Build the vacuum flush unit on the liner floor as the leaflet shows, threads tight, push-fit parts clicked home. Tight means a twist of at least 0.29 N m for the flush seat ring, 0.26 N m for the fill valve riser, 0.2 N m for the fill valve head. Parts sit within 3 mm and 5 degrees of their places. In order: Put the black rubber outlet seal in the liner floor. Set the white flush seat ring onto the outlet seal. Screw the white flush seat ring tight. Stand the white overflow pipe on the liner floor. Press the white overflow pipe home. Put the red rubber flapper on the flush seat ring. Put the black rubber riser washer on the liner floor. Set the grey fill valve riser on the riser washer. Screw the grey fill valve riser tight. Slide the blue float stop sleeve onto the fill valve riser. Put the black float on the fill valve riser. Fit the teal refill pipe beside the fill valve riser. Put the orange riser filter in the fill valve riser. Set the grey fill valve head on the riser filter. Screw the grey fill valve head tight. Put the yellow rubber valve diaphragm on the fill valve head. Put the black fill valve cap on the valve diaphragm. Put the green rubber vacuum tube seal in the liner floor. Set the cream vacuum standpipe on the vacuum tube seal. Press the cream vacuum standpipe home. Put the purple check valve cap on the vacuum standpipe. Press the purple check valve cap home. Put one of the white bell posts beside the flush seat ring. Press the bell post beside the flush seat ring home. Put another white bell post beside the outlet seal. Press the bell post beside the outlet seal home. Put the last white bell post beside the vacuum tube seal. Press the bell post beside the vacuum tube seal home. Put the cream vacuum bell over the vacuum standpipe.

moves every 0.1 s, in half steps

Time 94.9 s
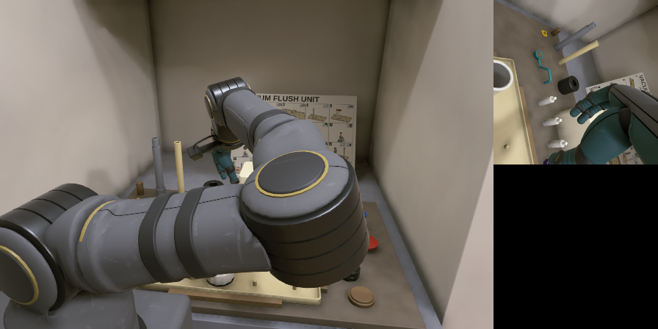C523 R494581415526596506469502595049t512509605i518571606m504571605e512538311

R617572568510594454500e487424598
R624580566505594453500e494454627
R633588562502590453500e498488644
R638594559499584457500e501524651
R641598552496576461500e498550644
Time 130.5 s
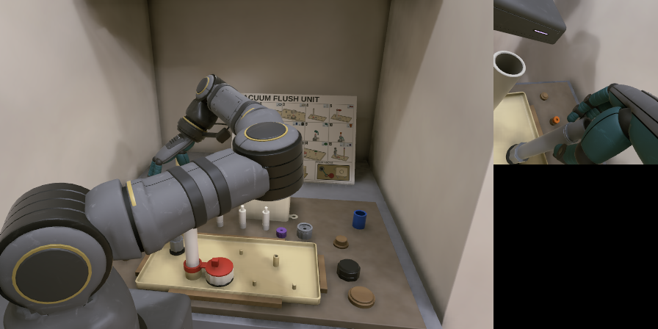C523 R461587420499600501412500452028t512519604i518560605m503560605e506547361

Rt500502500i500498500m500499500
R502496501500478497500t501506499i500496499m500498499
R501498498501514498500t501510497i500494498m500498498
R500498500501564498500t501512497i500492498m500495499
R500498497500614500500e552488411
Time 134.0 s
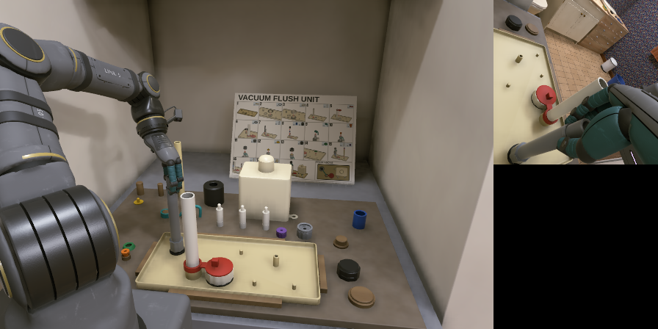C523 R460588421499600500553501415016t513525604i518554605m504555605e421518371

R502498501500438497500t500498500m500501500e488470461
R499498502500390500500t500498500i500502500m500502500
R499498502500354500500t500498500i500502500m500503500e494424400
R497498500500336500500t500494500i500505500m500505500
R498498499498330499500t500495500e541408381
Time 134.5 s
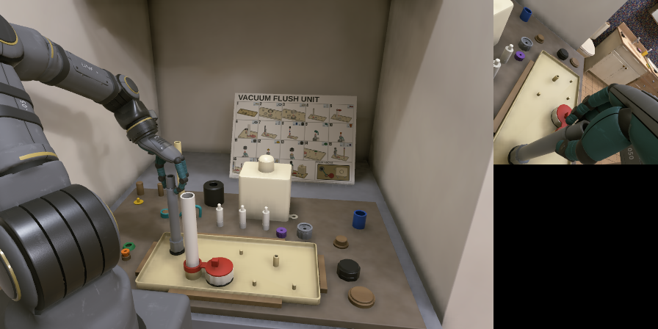C523 R460587421500600501593500463023t512522605i518557605m504559606e419508358

R498500499498328499500m500502500
R497502497498328499500e608416394
R494502498500328500500
R493504496499326502500
R491508495499328502500e730472435
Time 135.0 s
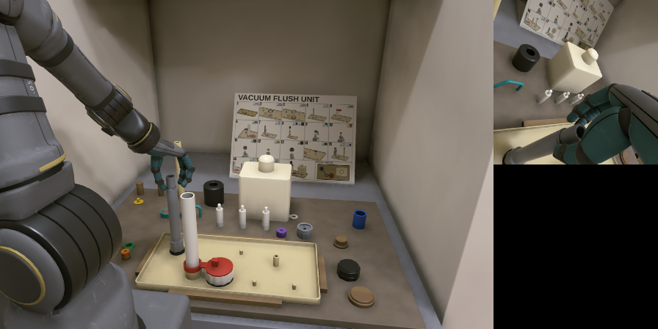C523 R460586421501600500575499567029t512518605i518560605m504561606e439493338

R492512494499338502500
R495508496499348502500e760550458
R500502497502358501500e762598462
R503502500502360501500e749640474
R504502501502360501500e719672491
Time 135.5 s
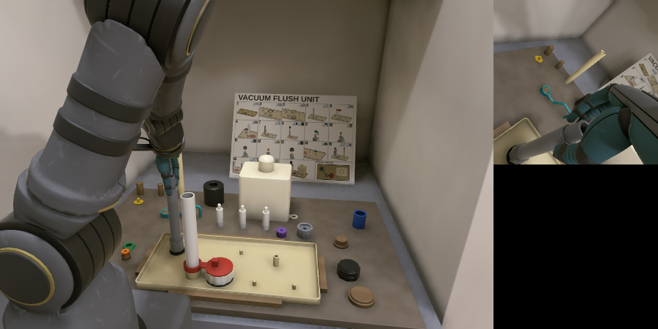C523 R460587420500600499485501599029t512518605i518560605m504561606e486501330

R503502500502352501500
R501502498502342501500
R501504498500334503500
R501504498500328503500
R500504500500326503500
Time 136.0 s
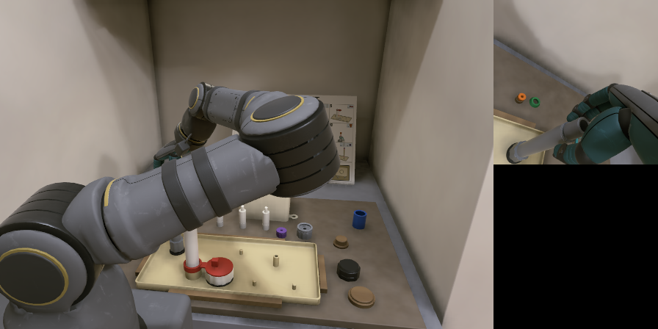C523 R460587420502600499409502542029t512518605i518560605m504561606e512536339

R500502500500326503500e467574647
R502500501499326502500
R502498501499338502500t500505500i500496500m500496500
R500496503499382502500t500510500i500490500m500490500
Rt500504500i500496500m500497500
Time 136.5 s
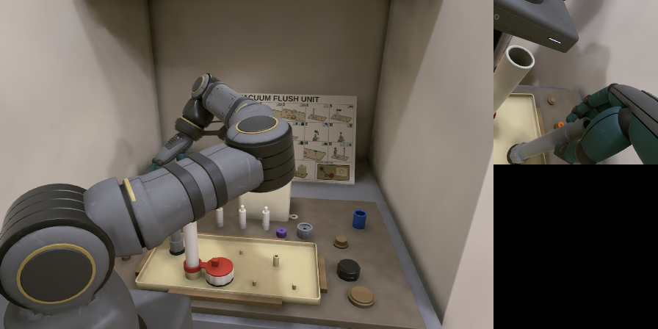C523 R460588420500600500419500441021t512522605i518556606m504557606e504545364

R502496501498472499500t501507499i499496499m500498499
R502498501500504497500t501510497i499494498m500498499
R500498500500554497500t501513496i499491497m500496498
R498498499501604498500
R500498497501642498500t500512496i500490497m500495498
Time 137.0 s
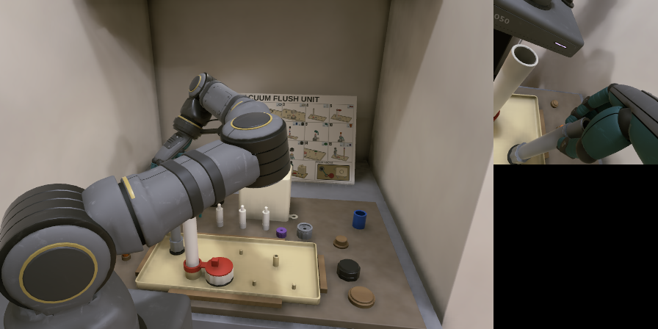C523 R460588420501600500415501448015t513526604i518554605m504555605e505544363

R498496499502662501500
R498496499500670503500t502511497i500492498e535434353
R497496500502672504500t503512497
R497496500502668504500
R497498500503662503500t503512496
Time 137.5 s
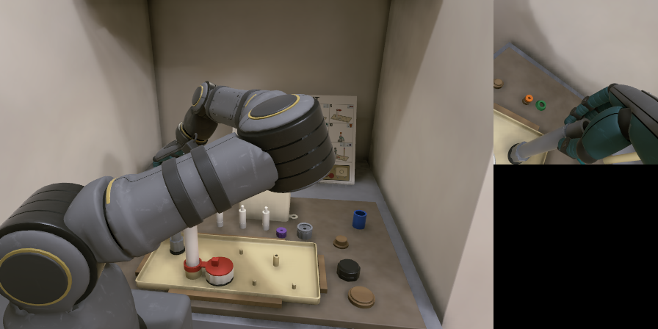C523 R460588420502600499413502549015t512526604i519553605m504555605e510531337

R497498500503656503500e366308439
R497500500503650503500e313308473
R497498503503646503500e264330500
R496498502503642503500t502508498i499495498m500497499e236368519
R496500502503644503500
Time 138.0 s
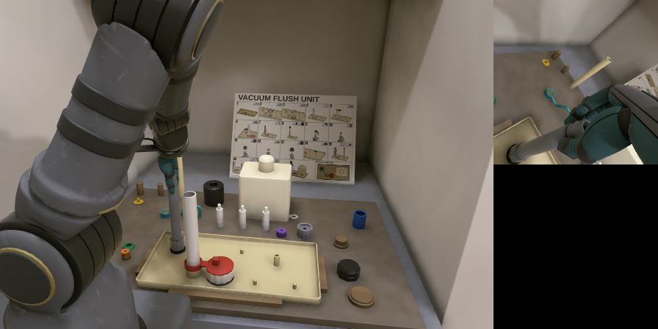C523 R460587420501600499493501600015t512526604i519553605m504555605e478497331

R497504503502652501500t502509497m500496499
R502506504502662501500t503511497i499494499
R503504505503670500500t503512496i499493498m500495498
R502500504504672498500
R502500501501672498500t502513496i499492497m500494498e345568590
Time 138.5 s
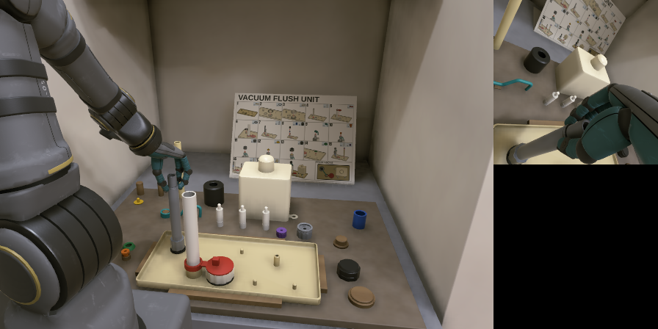C523 R460587421500600500582500558015t513526604i518552605m503554605e437494341

R500504500500672500500e381580604
R498506499500672500500
R498506499499672502500e451592620
R498504499499670502500
R498500499499658502500e512580608
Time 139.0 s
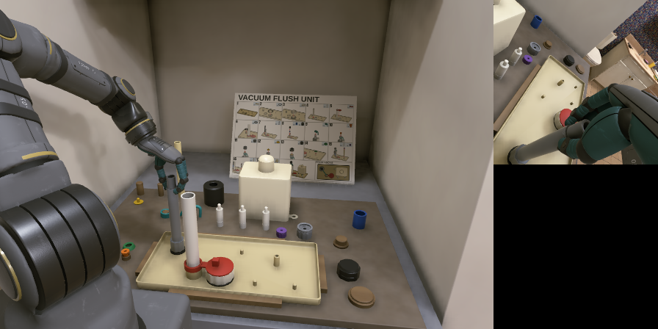C523 R460588421500600500588500452014t512526604i518552605m503554605e420510361

R500498500499616502500
hold
R500496500500530500500
hold
hold
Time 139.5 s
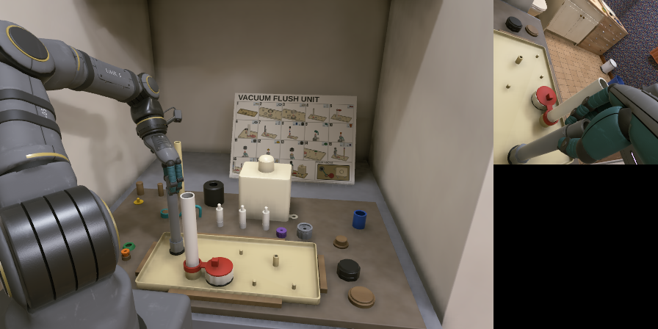C523 R460588421500600500553500415014t512526604i518553605m503554605e422517371

hold
R500500500
hold
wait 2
R500498500500496500500t501510497i500494498m501495498
R500496500500486500500t500504499i500498499m500498499
